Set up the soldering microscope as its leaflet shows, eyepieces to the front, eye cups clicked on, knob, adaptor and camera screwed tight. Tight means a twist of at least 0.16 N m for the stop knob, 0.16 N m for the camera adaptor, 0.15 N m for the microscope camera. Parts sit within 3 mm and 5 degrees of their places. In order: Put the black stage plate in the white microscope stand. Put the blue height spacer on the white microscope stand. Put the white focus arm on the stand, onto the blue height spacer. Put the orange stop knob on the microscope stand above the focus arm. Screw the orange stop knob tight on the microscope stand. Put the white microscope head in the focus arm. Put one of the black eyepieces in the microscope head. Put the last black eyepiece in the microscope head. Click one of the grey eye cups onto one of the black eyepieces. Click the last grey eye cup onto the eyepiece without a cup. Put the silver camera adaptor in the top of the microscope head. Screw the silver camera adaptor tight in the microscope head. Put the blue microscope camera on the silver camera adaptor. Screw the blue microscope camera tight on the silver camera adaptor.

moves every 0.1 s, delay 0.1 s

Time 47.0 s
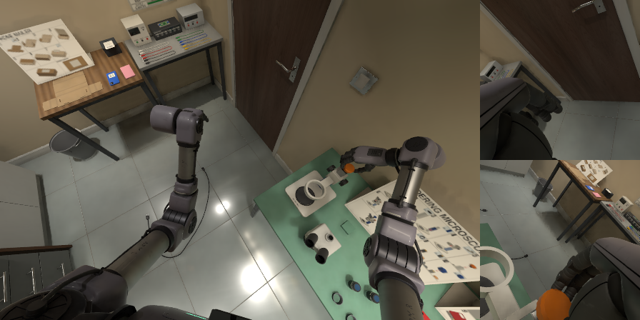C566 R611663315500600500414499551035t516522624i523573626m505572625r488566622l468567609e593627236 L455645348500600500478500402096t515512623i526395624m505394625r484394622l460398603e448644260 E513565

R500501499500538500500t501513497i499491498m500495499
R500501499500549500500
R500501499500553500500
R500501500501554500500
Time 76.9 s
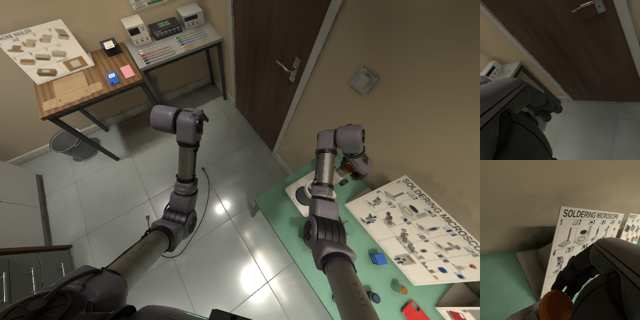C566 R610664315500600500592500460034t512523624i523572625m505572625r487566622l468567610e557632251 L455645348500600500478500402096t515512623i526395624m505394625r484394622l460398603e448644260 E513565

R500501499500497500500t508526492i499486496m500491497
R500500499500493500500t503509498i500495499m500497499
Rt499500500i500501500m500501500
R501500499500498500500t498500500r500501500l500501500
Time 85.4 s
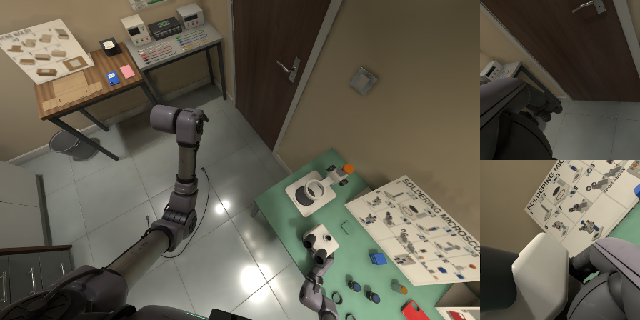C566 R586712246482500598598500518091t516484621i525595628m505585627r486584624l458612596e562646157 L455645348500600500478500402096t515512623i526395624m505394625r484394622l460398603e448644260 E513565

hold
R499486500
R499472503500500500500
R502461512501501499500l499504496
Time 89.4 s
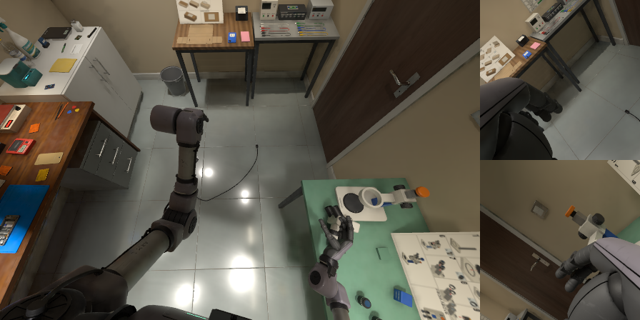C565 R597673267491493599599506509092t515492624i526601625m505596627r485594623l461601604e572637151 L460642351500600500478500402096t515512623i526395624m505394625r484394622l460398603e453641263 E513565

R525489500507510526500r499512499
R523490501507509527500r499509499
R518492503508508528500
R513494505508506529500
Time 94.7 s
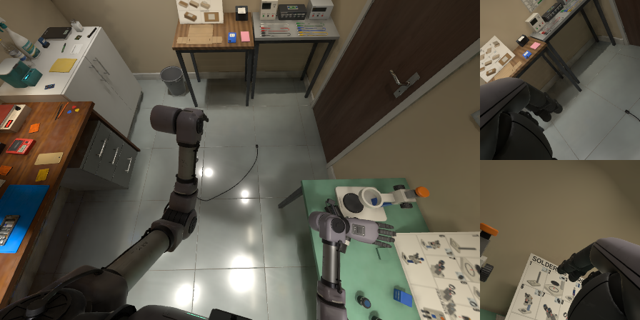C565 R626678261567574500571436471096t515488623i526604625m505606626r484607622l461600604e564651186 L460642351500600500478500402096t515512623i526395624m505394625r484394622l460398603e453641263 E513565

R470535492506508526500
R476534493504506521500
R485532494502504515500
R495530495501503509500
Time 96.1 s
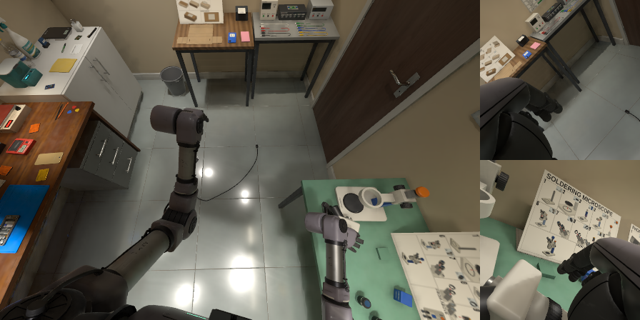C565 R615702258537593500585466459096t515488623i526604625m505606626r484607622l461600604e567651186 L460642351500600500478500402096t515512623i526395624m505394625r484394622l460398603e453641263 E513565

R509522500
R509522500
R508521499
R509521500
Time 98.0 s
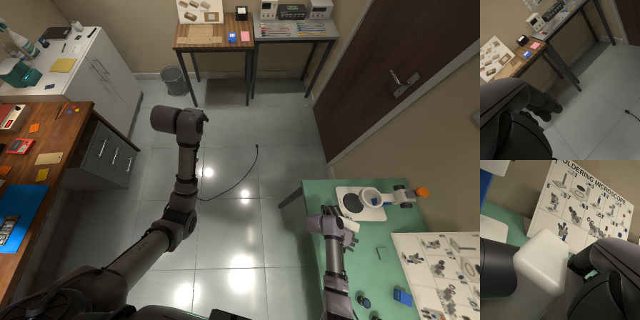C565 R622717258538593500585466460084t519498625i525599627m505595626r485594624l460604602e570651191 L460642351500600500478500402096t515512623i526395624m505394625r484394622l460398603e453641263 E513565

Ri498485502
Rm500487499l499504497
Ri499487502r501487500l499504497
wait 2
R499499499503501500500
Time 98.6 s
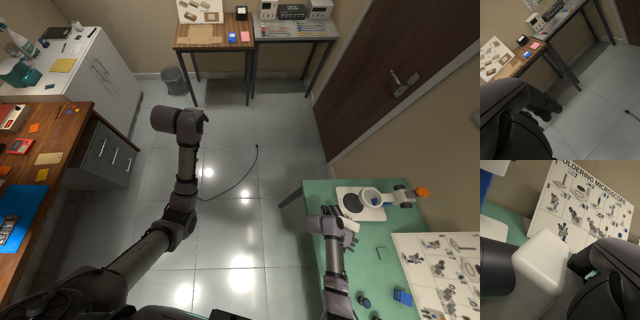C565 R622717258538593500585466460083t519498625i525597627m505595626r485593624l460605601e570651192 L460642351500600500478500402096t515512623i526395624m505394625r484394622l460398603e453641263 E513565

R499497498505501499500
R498496497506500497500
R498494496507500497500
R498493496508500497500
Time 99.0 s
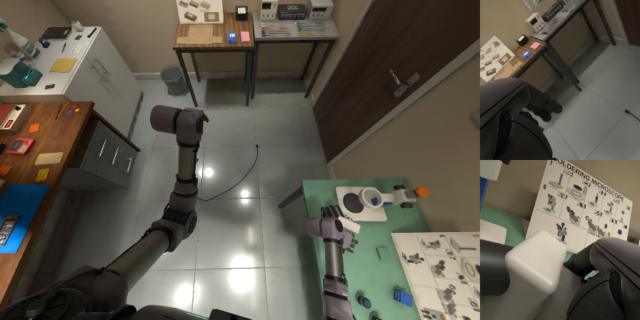C565 R621717256540591507584467457083t520498625i525596627m505594626r485593624l460605601e569651188 L459642351500600500478500402096t515512623i526395624m505394625r484394622l460398603e453641263 E513565

R500492497508500497500
R499492496507501497500
R499492497506500497500
R499492498504500498500
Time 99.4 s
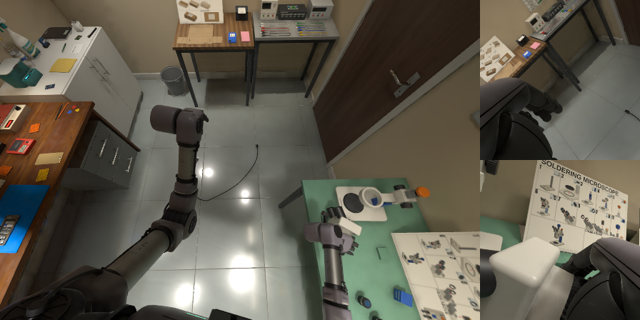C565 R620715255544588516582468453082t520498625i525595627m505594626r485592624l460605601e568650183 L460642351500600500478500402096t515512623i526395624m505394625r484394622l460398603e453641263 E513565

hold
hold
hold
hold
hold
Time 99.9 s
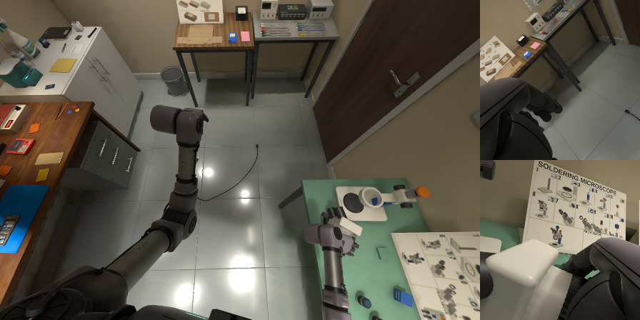C565 R620714255544588517582468453082t519498625i525595627m505594626r485592624l460605601e568650182 L460642351500600500478500402096t515512623i526395624m505394625r484394622l460398603e453641263 E513565

hold
R501497501
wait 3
R501497499503500499500
R500497499505500498500
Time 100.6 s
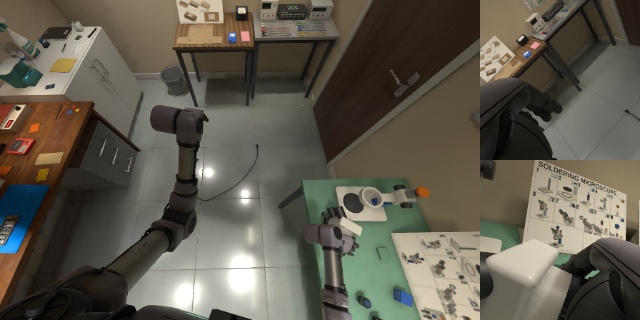C565 R621714255545587519582468452082t519498625i525595627m505594626r485592624l459606601e568650182 L460642351500600500478500402096t515512623i526395624m505394625r484394622l460398603e453641263 E513565

R500497497505500497500
R499497497506500497500
R499497496508500497500
R499497495509500496500
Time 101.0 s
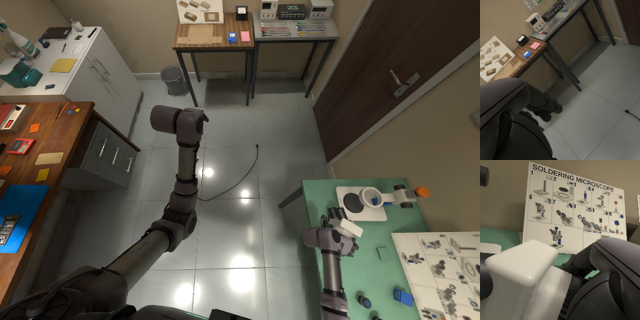C565 R620714254548584526581469449082t519498625i525595627m505594626r485592624l459606601e566650179 L460642351500600500478500402096t515512623i526395624m505394625r484394622l460398603e453641263 E513565

R499497495510500496500
R499495495511500496500
R499494495510500496500
R500494494510500495500
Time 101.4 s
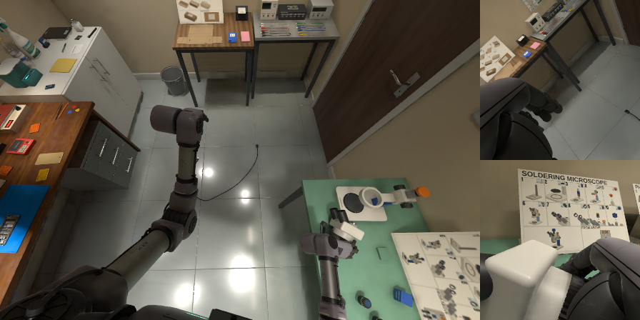C565 R620713252553576538579472445082t519498625i525595627m505594626r485592624l459606601e564649174 L460642351500600500478500402096t515512623i526395624m505394625r484394622l460398603e453641263 E513565

R499493494511500495500
R499493495511500496500
R499494495510500496500
R499494495510500495500
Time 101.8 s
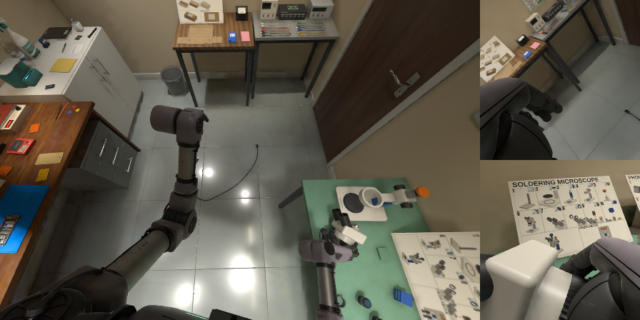C565 R620711250557566549578476442082t518498625i525595627m505595626r485592624l459606601e562648170 L460642351500600500478500402096t515512623i526395624m505394625r484394622l460398603e453641263 E513565

R499494495510500495500
R499495495510500496500
R500495496509500497500
R500496496507501497500
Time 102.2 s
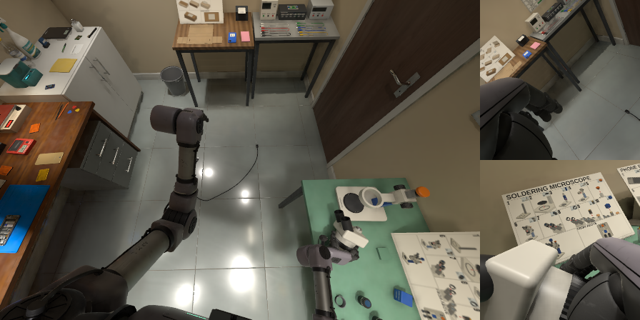C565 R620709249560555557576480439082t518498625i525595627m505595626r485593624l459606600e559648167 L460642351500600500478500402096t515512623i526395624m505394625r484394622l460398603e453641263 E513565

hold
hold
hold
R500496499503500499500
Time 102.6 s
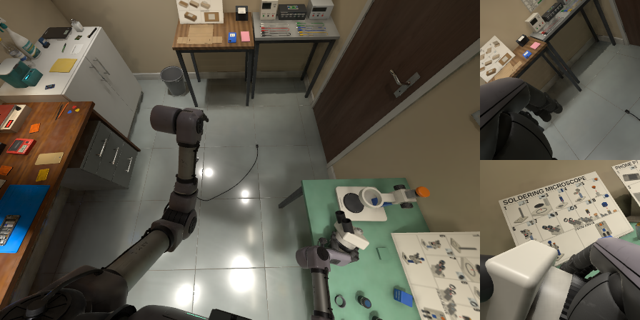C565 R620709248562553558576481437082t517498625i525595627m505595626r485593624l459606600e558648167 L460642351500600500478500402096t515512623i526395624m505394625r484394622l460398603e453641263 E513565

R500496498505500498500
R500497496507500497500
R500497496509500496500
R499496496510500496500
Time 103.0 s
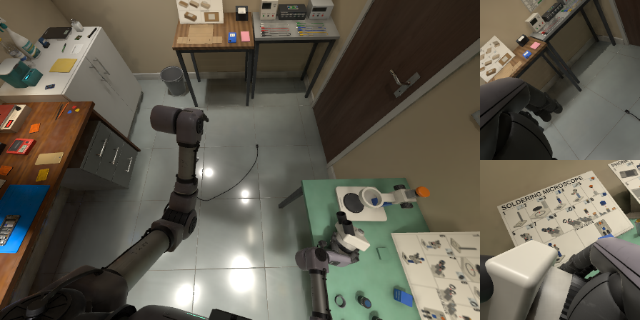C565 R620708247564544563575484436082t517498625i525595627m505595626r485593624l459607600e557648167 L460642351500600500478500402096t515512623i526395624m505394625r484394622l460398603e453641263 E513565

R499496495510500495500
R499497494511500495500
R499498495512500495500
R500498495511500495500
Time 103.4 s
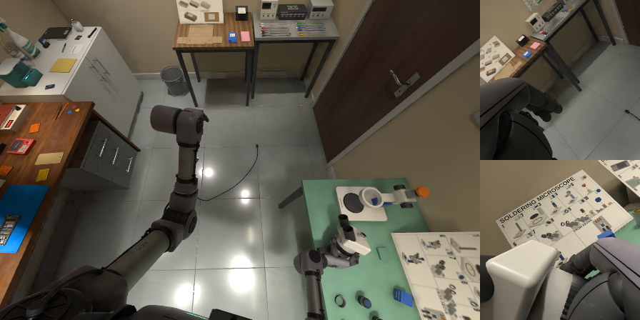C565 R619707245566529569574489434082t517498625i525595627m505595626r485593623l459607600e553648167 L460642351500600500478500402096t515512623i526395624m505394625r484394622l460398603e453641263 E513565

R500498496511500495500
R500499495511500496500
R500499495511501496500
R500500495511501495500
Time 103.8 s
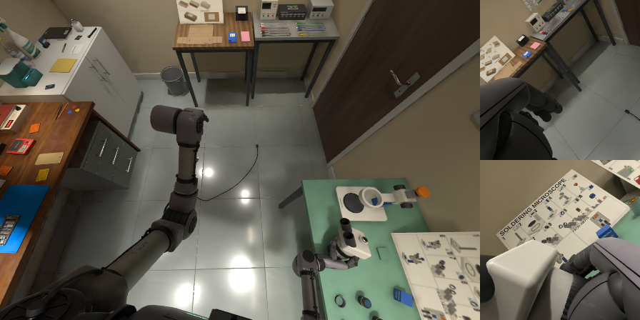C565 R619707243567513573574495433082t517498625i525595627m505595626r485593623l459607600e551649169 L460642351500600500478500402096t515512623i526395624m505394625r484394622l460398603e453641263 E513565

R500500497510500496500
R500499498508500497500
R500499498506500497500
hold
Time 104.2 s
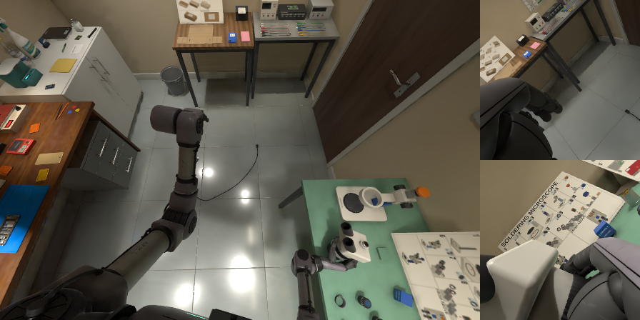C565 R618707242568501574574499432082t516498625i525595627m505595626r485593623l459607600e550650173 L460642351500600500478500402096t515512623i526395624m505394625r484394622l460398603e453641263 E513565

hold
hold
R502500500
R501503500
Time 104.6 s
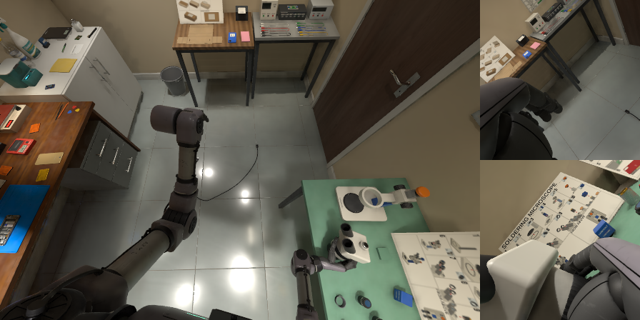C565 R618707241568500574574500432082t516498625i525595627m505595626r485593623l459607600e550650173 L460642351500600500478500402096t515512623i526395624m505394625r484394622l460398603e453641263 E513565

R500502499
R498501498
R497501497
R497501497
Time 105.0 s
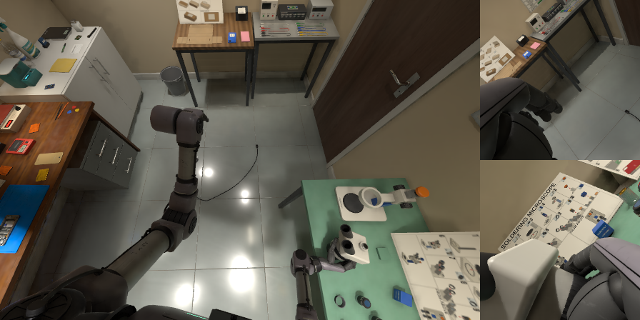C565 R618708240568500574574499432082t518498625i525595627m505595626r485593624l459607600e550650174 L460643351500600500478500402096t515512623i526395624m505394625r484394622l460398603e453641263 E513565

R497501497
R496502497
R496502496
R496502496
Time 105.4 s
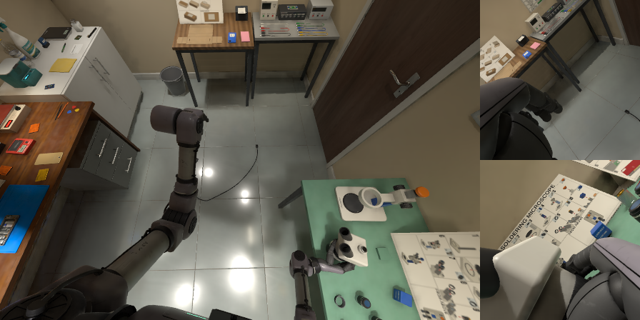C565 R617709239568499574574499432082t519498625i525596627m505595626r485593624l459607600e549650173 L460643351500600500478500402096t515512623i526395624m505394625r484394622l460398603e453641263 E513565

R496502497
R497502497
R497502497
R496501496
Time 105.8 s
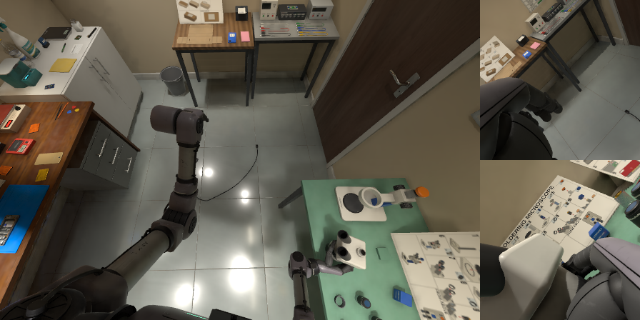C565 R616709238568499574574499432083t520498625i525596627m505595626r485593624l459607600e548650173 L460643351500600500478500402096t515512623i526395624m505394625r484394622l460398603e453641263 E513565

R496501496
R497501497
R497501497
R496501496
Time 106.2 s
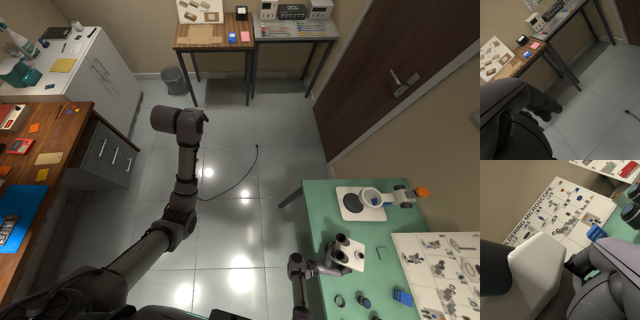C565 R614710236568499574574499432083t519498625i525596627m505595626r485593624l459607600e547650172 L460642351500600500478500402096t515512623i526395624m505394625r484394622l460398603e453641263 E513565

hold
hold
hold
R500497499
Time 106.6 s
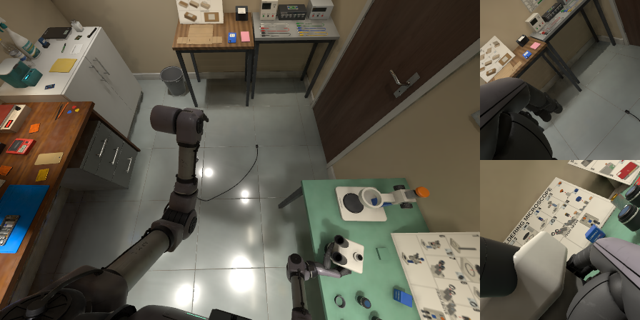C565 R614710236568499574574499432083t519498625i525596627m505595626r485593624l459607600e547650172 L460642351500600500478500402096t515512623i526395624m505394625r484394622l460398603e453641263 E513565

R500493499
R500489499
R501486501
R501489502501500500500
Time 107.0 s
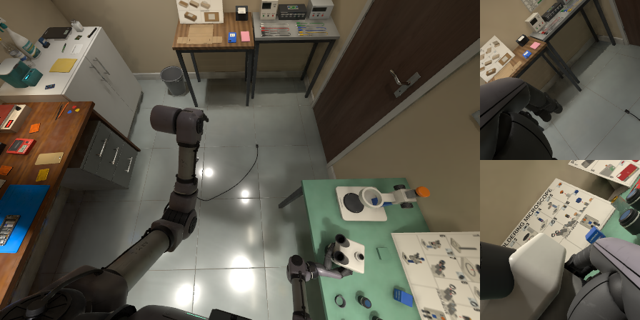C565 R613707235568500573573500432083t517498625i525596627m505595626r485594624l459607600e546648168 L460642351500600500478500402096t515512623i526395624m505394625r484394622l460398603e453641263 E513565

hold
R501498500
hold
hold
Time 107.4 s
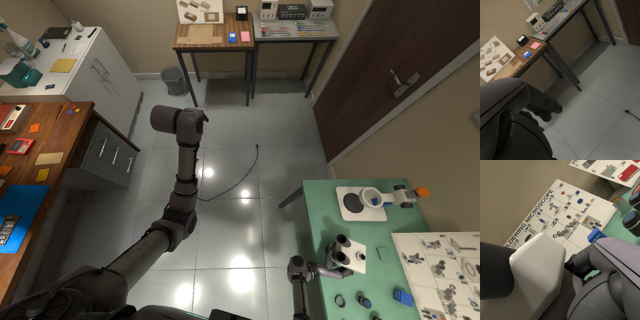C565 R613706235568500574574500432083t517498625i525596627m505595626r485594624l459607600e546648168 L460642351500600500478500402096t515512623i526395624m505394625r484394622l460398603e453641263 E513565

R501498501
R501494501
R501486502
R501478506
R500473514500499500500
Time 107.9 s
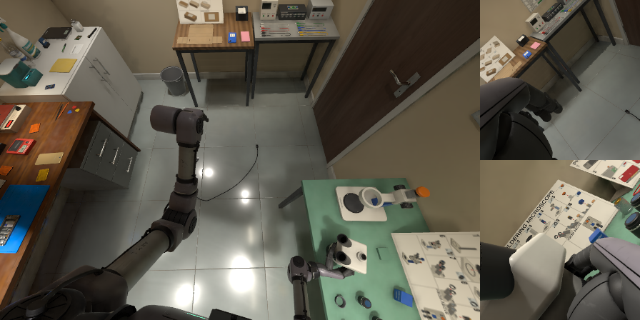C565 R613702236568500573573500432083t517498625i525596627m505595626r485594624l459607600e546647165 L460642351500600500478500402096t515512623i526395624m505394625r484394622l460398603e453641263 E513565

R500472521
R500472526501498499500
R502472529501497499500
R503472529501497499500
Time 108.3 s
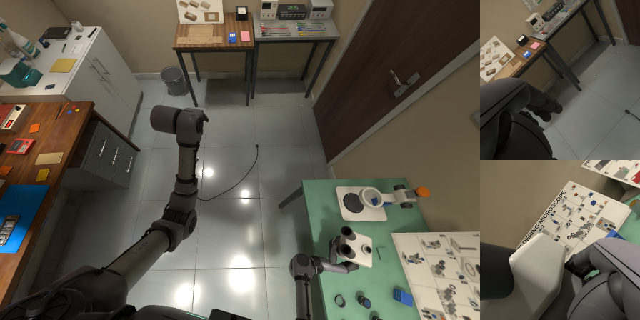C565 R613691245566500575575500434083t517498625i525596627m505595626r485594624l459607600e545647164 L460642351500600500478500402096t515512623i526395624m505394625r484394622l460398603e453641263 E513565

R506472529501497499500
R508473528501497499500
R510474527501496498500
R512474528502495498500
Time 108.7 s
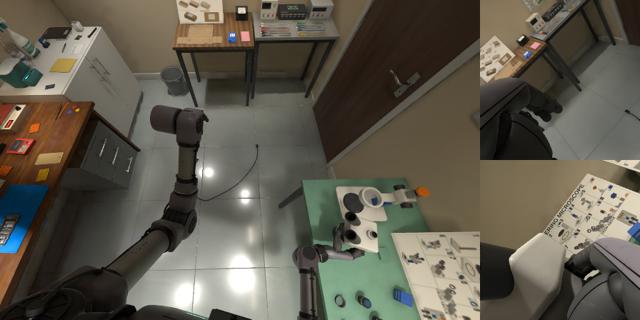C565 R615680258563498578578500437083t517498625i525596627m505595626r485594624l459607600e549648167 L460642351500600500478500402096t515512623i526395624m505394625r484394622l460398603e453641263 E513565

R514475528502495499500
R516476528503494499500
R518477528503494498500
R519479527502495498500
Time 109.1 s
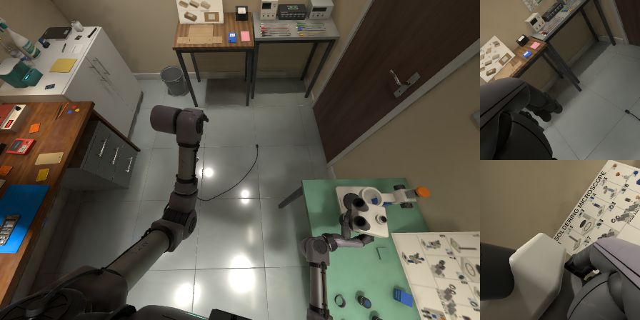C565 R621670270556494582583500443083t517498625i525596627m505595626r485594624l459607600e558649172 L460642351500600500478500402096t515512623i526395624m505394625r484394622l460398603e453641263 E513565

R521480527502494498500
R523482527502494498500
R527485526501494498500
R529489524500494498500
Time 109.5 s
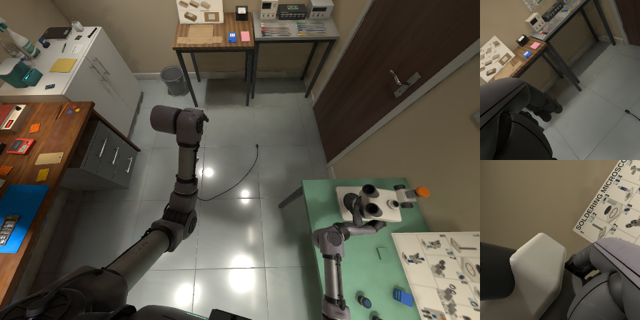C565 R630663282549490587587499451083t517498625i525596627m505595626r485594624l459607600e571648178 L460642351500600500478500402096t515512623i526395624m505394625r484394622l460398603e453641263 E513565

R532493521499493499500
R535496518499494500500
R536499515499495500500
R533502511498496501500
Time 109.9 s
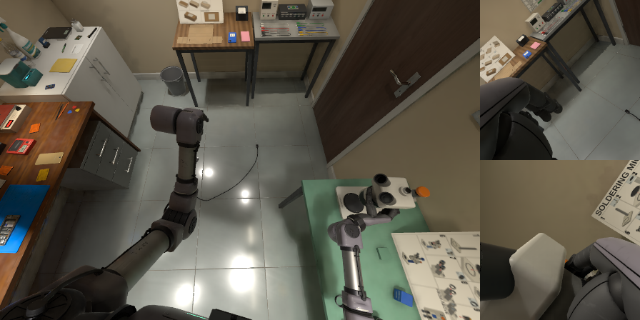C565 R643661291540490591591497459083t517498625i525596627m505595626r485594624l459607600e585645184 L460643351500600500478500402096t515512623i526395624m505394625r484394622l460398603e453641263 E513565

R525508506
R514513502
R504512501500500500500
R501506501
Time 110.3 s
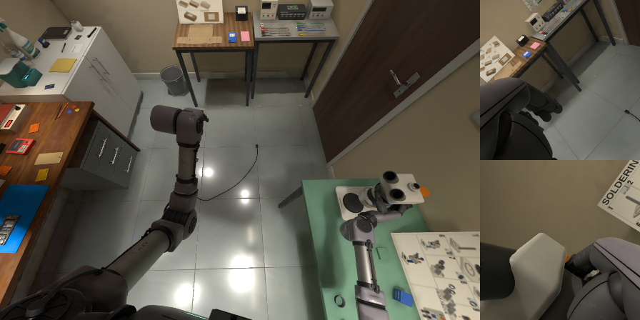C565 R652666293538492592593497462083t517498625i525596627m505595626r485594624l459607600e587644188 L460642351500600500478500402096t515512623i526395624m505394625r484394622l460398603e453641263 E513565

R501499501
hold
hold
R501501500
